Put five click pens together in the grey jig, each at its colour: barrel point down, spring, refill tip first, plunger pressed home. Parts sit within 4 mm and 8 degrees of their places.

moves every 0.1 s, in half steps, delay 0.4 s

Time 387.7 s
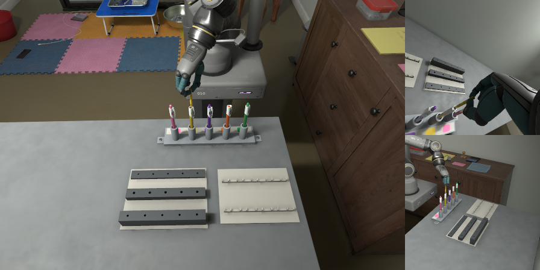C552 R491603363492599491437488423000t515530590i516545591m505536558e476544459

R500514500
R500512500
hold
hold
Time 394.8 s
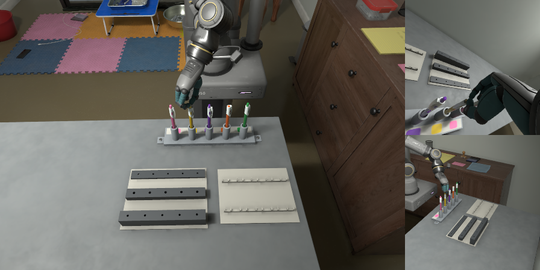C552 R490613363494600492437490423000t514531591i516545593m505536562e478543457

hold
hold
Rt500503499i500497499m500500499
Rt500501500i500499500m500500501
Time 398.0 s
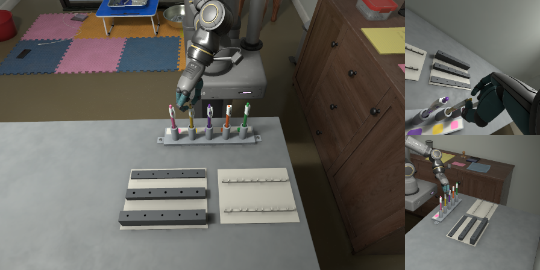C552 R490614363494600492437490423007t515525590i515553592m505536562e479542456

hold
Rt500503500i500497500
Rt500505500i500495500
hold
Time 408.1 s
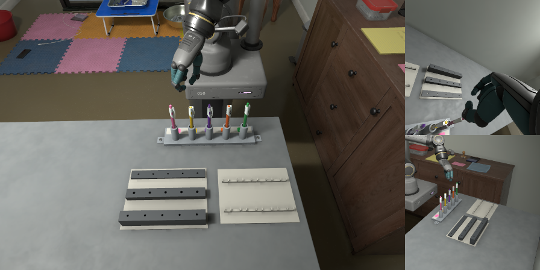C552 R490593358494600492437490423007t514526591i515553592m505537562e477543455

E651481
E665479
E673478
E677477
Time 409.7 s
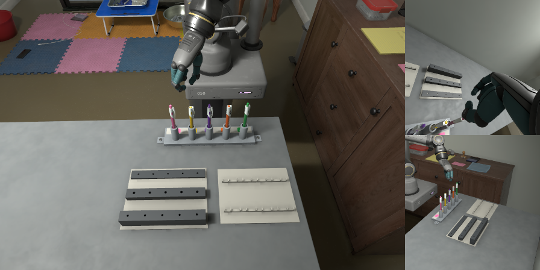C552 R490593358494600492437490423007t514526591i515553592m505537562e477543455

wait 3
B496500500
B486499501
B473497501
B460495502
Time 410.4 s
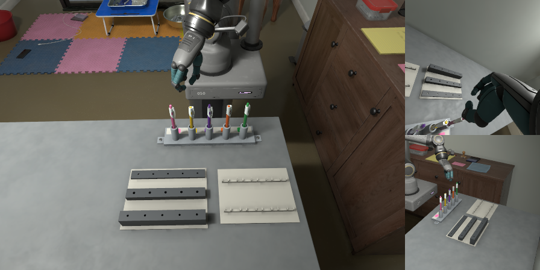C552 R490593358494600492437490423007t514526591i515553592m505537562e477543455

B450494502
B443493503
B439493503
B439493503
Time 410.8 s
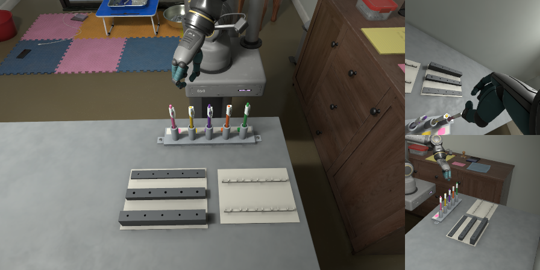C552 R490593365494600493437491423007t514526591i515553592m505537562e476543466

B443493502
B449494502
B458495502
B469497502
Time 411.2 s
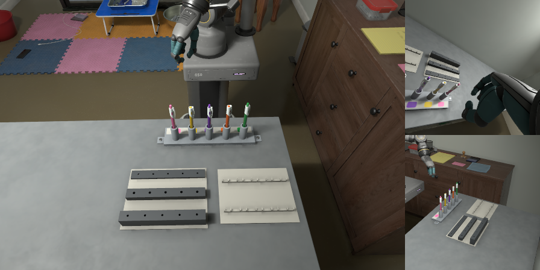C552 R488593387494600492437490423007t514526591i515553592m505537562e473543485

B483498501
hold
hold
hold
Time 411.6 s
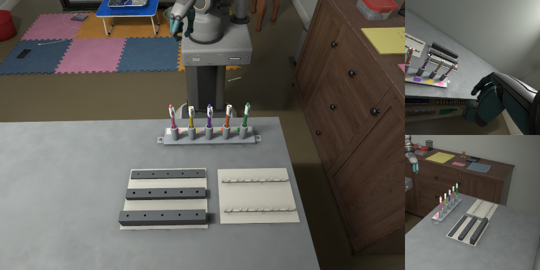C552 R485593410494600492438490422007t514526591i515553592m505537562e470543507

hold
hold
hold
hold
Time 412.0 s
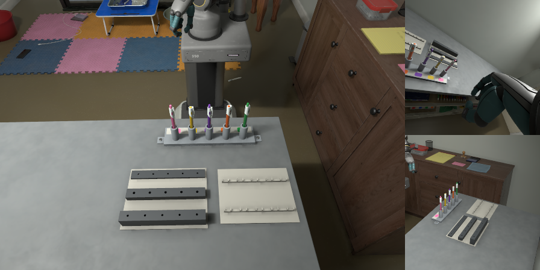C552 R485593413494600492438491422007t514526591i515553592m505537562e470543511

Rt501498503i499503504m500500503
Rt501489510i499513511m499503517
Rt501477514i502526514m498518535
Rt499470510i504530508m499539539
Rt498474504i505521502m500550527
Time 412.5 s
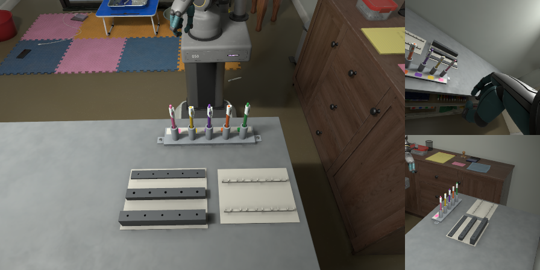C552 R485593414494600492438490422007t514525591i515553592m505537562e470543511

Ri504509499m502534510
Rt499492499i503505499m502521501
hold
hold
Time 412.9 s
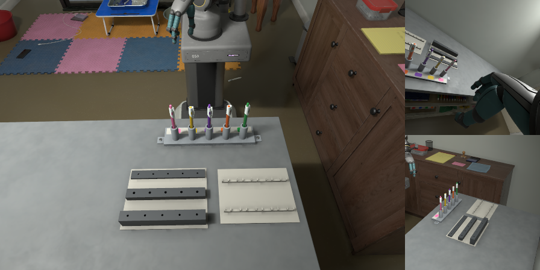C552 R485593414494600492438490422057t515501605i517581606m504559601e470543511

Rm500502500
R501502496500498500500
R505504491500490502500
R512510484501480506500e516492498
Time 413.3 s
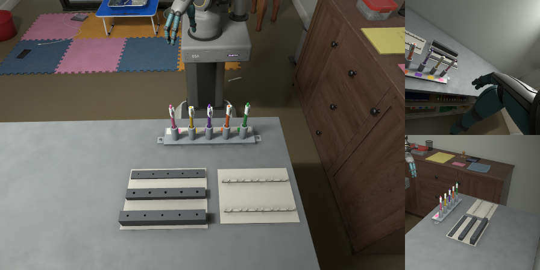C552 R485593414494600492438490422081t513490603i520589604m506589605e470543511

R519514475501470508500e526486497
R524520467502462512500e535482491
R529526460502452516500e539480487
R532532455501442520500e546480484
R536536451499434522500e552478481
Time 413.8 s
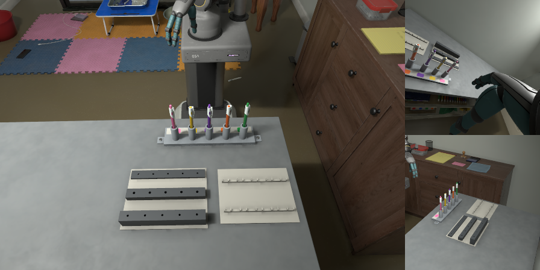C552 R486594412493599492443490419081t513489603i520589604m506589605e470543511

R536540449495428525500e555480475
R535544447492424529500e560482468
R531546445486422532500e563484461
R529546446480422535500e564488453
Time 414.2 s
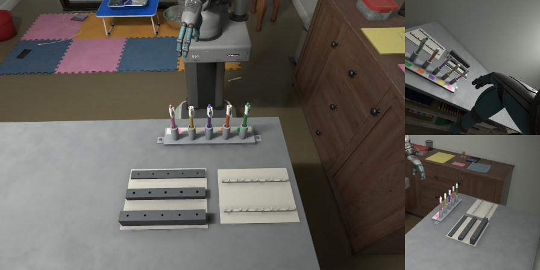C552 R491598406486599490469487406081t513489603i520589604m506589605e478539508

R524544450475422538500e564492447
R518542455469424540500
R509536459463428541500
R501530466457434542500
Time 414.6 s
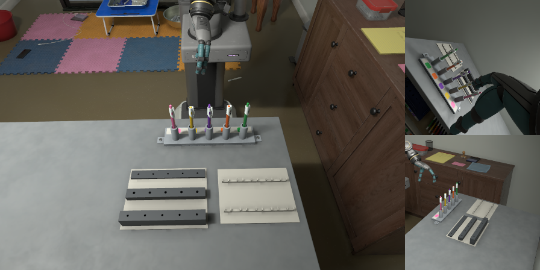C552 R497606396476594478517482403081t513489603i520589604m506589605e488536503

R497524474453440541500
R489518481449448541500
R486510488447456541500
R481504496447462539500
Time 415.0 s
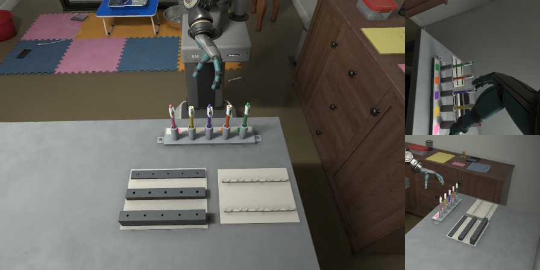C552 R500613387471581449564477427081t513489603i520589604m506589605e500535493

R478498503448470537500
R477494509450476533500
R479492513453482528500
R480490515459486526500
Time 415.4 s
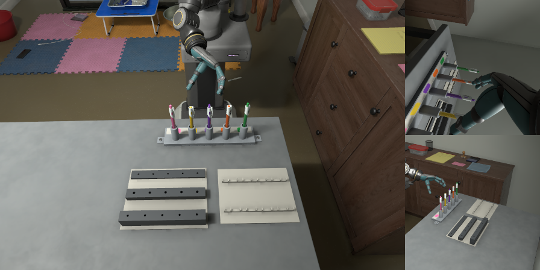C552 R499616382476554419589480460081t513489603i520589604m506589605e508538480

R484490514466490521500
R485492512474494516500
R491494507481496511500
R495496505
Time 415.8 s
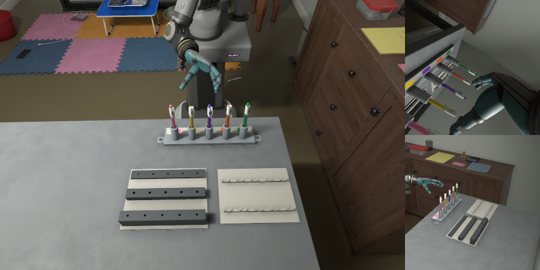C552 R496614383482521404598491480081t513489603i520589604m506589605e511543470

hold
hold
hold
hold
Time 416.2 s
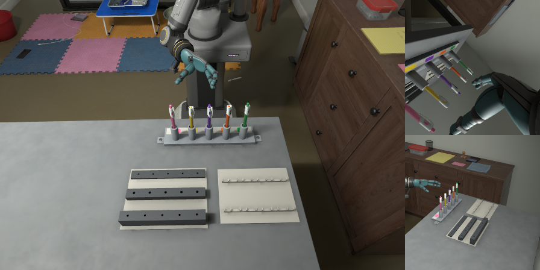C552 R493612385486502401599499486081t513489603i520589604m506589605e511546464

R499518492t500508501i500493501m500496500
R498538484t500514501i500487501m500491500
R498564468t500516501i500485501m500488500
R496578456t499513500i500488500m500488500
R495574450t499513500i500488500m500488500
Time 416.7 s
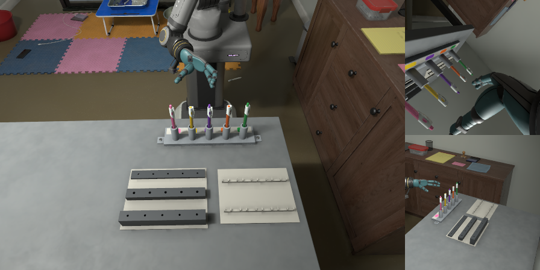C552 R493612385486500401599500486081t513489603i520589604m506589605e511546464

R496556452t500514500i500488500m500488500
R496532466t500515500i500488500m500488500
Ri500489500m500488500
Rt500503500i500494500m500488500
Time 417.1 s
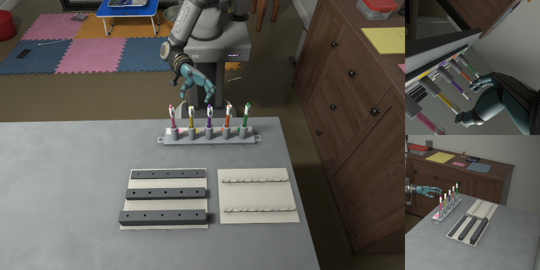C552 R493623379486500401599500486056t513506604i520573605m506577605e512555454

Rt500503500i500495500m500495500
R500498498t500499500i500499500m500497500
Rt500507499i499495499m500498499
Rt500501500i500499500m500497500
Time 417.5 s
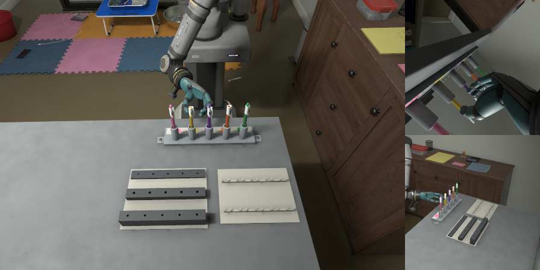C552 R492629374486500401599500486027t513521605i520559606m505562605e511562448

R498500498t500506499i499496499m500496499
R496500484t500499500i500501500m500499500
R494500467e503514490
R494500454
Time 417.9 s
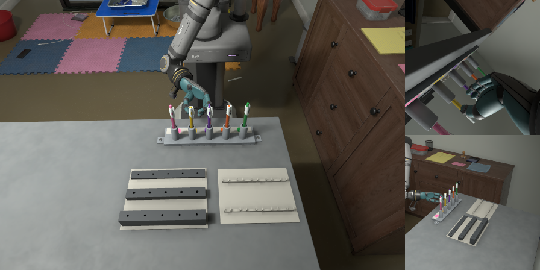C552 R492629374486500401599500486020t513523604i520555605m505557605e511562448

R494500452
R494498467
R496498482
hold
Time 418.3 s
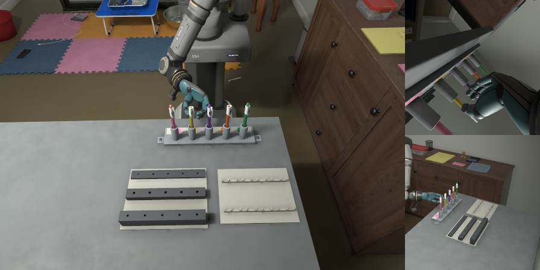C552 R492629369486500401599500486019t513524604i520555605m505555605e511564446

hold
hold
Rt500504500i500496500m500496500
hold
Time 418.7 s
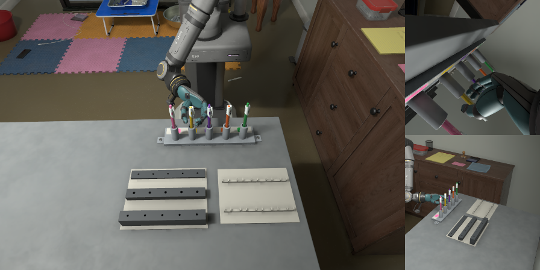C552 R491629364486500401599500486019t513523604i520555605m505555605e511566445

Ri500496500m500495500
Rt500504500i500496500m500495500
Ri500496500m500495500
Rt500503500i500496500m500495500
Rt500499500i500495500m500499500
Ri500495500m500501500
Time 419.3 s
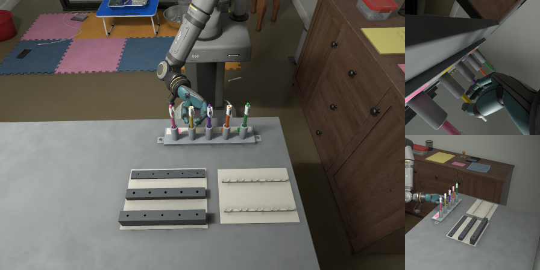C552 R491629364486500401599500486012t513527604i520552605m505552605e511566445

Rt500503499i500499499m500498499
Rt501509498i499498499m500496499
R498496498
R500486500i499498499m499497499
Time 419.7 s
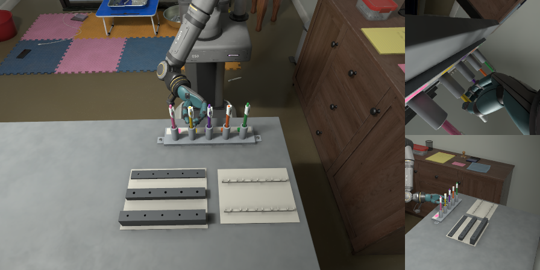C552 R491629364486500401599500486008t513528605i520548606m506548606e511566445

R500478500t500506498i499497498m499496498
R500474500
R498480500
hold
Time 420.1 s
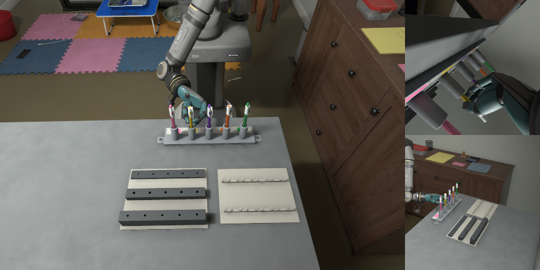C552 R491629364486500401599500486006t513529604i520548606m506548606e511565445

hold
hold
R500474498
R500448498
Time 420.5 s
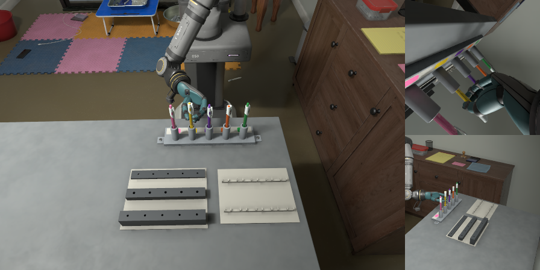C552 R491625364486500401599500486006t513529604i520548605m505547605e511563447

R500432500
R498434502
R499446508
R498462516
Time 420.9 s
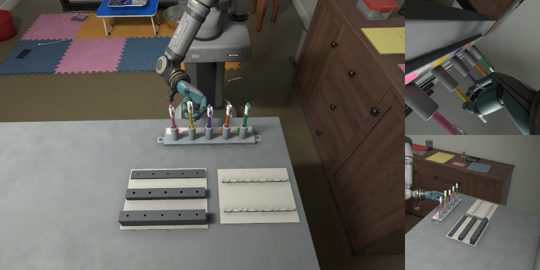C552 R491623364486500401599500486006t513529604i519548605m505547605e511562448

R499480534
R498496549
R498508547
R498516533
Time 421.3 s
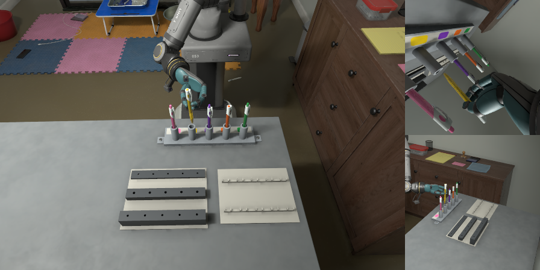C552 R491611365486500401599500486006t513529604i520548605m505547605e511553456

R498516516
hold
hold
hold
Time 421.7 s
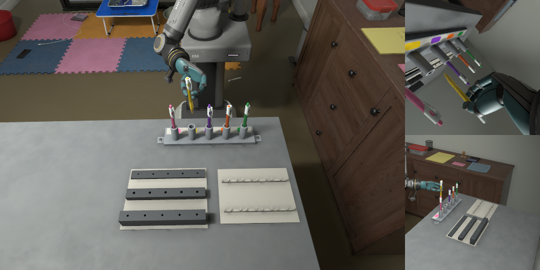C552 R491610372486500401599500486006t513529604i520548605m505547605e510550459

R500506498505500536500e520494515
R500514498510500573500
R500526500514500603500
R498540500515500613500
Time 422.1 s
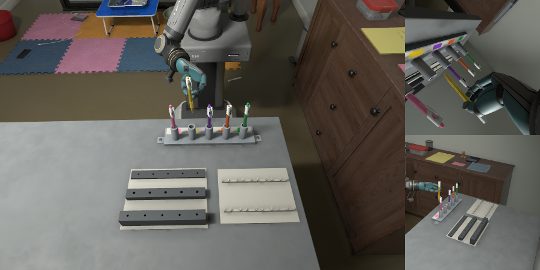C552 R491612374486500401599500486006t513529604i520548605m505547605e510551458

R498554500517500617500e568504529
R498566500518500619500e589526518
R498572500518500619500e608552510
R498574500516502619500e626582508
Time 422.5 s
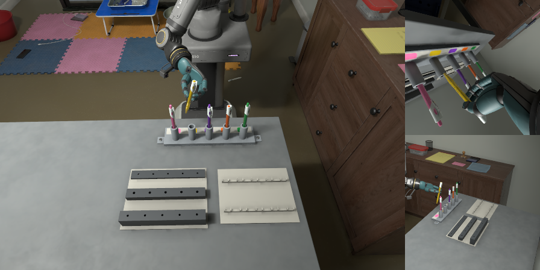C552 R491615374486500401593536487006t513529604i520548605m505547605e515549462

R498566500516502619500e637612514
R498554500516502619500
R498528500515502617500
R498504500514502609500
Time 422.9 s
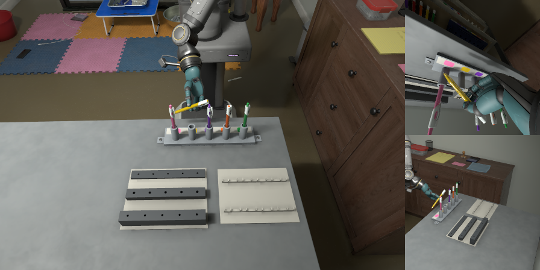C552 R491626374487500401544590494006t513529604i520548605m505547605e530552466

R500494500510502575500
Rt499506499i500498500m500495498
hold
hold
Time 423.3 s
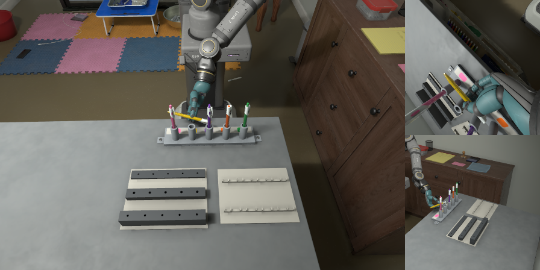C552 R490636374487500401471596504006t513529604i520548605m505547605e553574470

hold
hold
hold
hold
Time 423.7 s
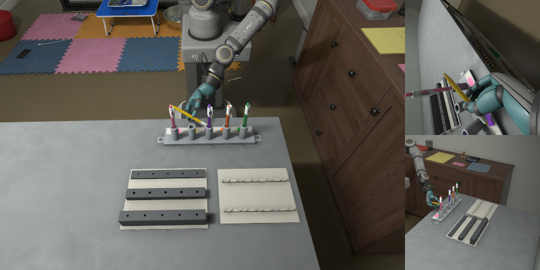C552 R490635374486500401441581508006t512529604i520548605m505547605e559585475

R496502501
hold
hold
hold
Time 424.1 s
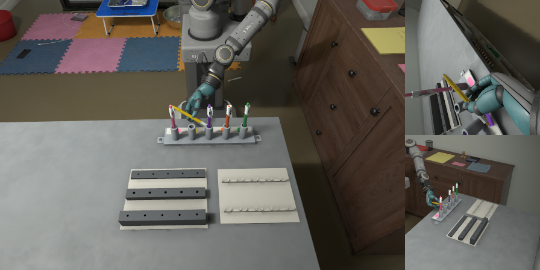C552 R490635374486500401442581508006t512529605i520548605m505547605e559585475

R500506500495500460500
R500508500490500421500
R500492498484500391500t501507498
R500468498483500383500
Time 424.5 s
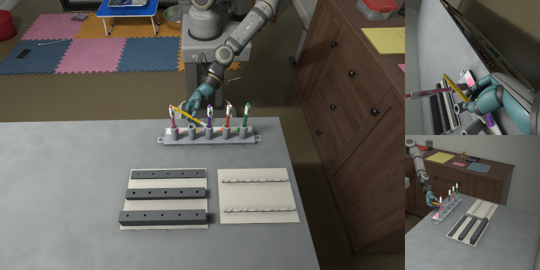C552 R490635374486500401442581508006t512529605i520548605m505547605e559585474

R500444498482498381500
R498428500482498379500e357384489
R498422500484498379500e370416495
R498422500484498379500e390448494
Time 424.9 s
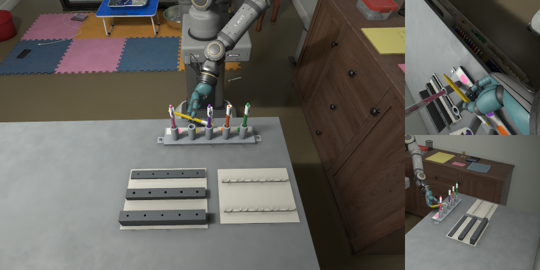C552 R490636374486500401477597503006t512529605i520548605m505547605e552572470

R500430498484498381500e411474483
R500442498485498383500e432498471
R499458492483498387500
R498472482484498397500
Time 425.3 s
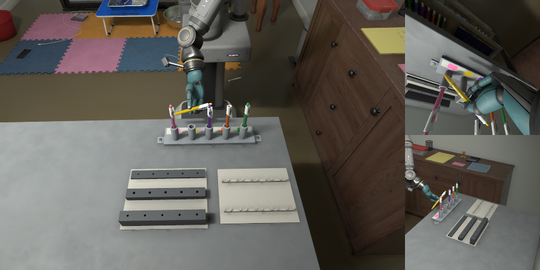C552 R490625374485499401549587492006t513529605i520548605m505547605e528551466

R497486464489498431500
R500494452
R502498455499500490500
R500498468
